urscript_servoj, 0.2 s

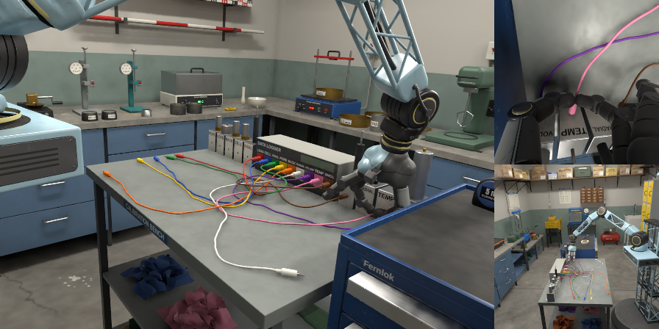R joints 53 58 29 85 -16 41 -111, 727 -391 884, 15 18 -97, 6 98 19, 0, tips 0 -15 160, 30 110 169, 0 8 161, -30 110 168. Torso joints 575. Base. Camera -106 -686 1242, 74 61 -29, 65 -76 6
servoj([0.9294, 1.0134, 0.4977, 1.4759, -0.2726, 0.7236, -1.9415])
rq_move(255)
set_thumb([0.000, -0.015, 0.160])
set_index([0.030, 0.110, 0.169])
set_middle([0.000, 0.008, 0.161])
set_ring([-0.030, 0.110, 0.168])
set_torso([0.575])
set_base([0.000, 0.000, 0.0000])

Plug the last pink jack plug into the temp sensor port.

servoj([0.9298, 1.0149, 0.4989, 1.4726, -0.2724, 0.7262, -1.9437])
set_thumb([0.000, -0.011, 0.157])
set_middle([0.000, 0.003, 0.158])
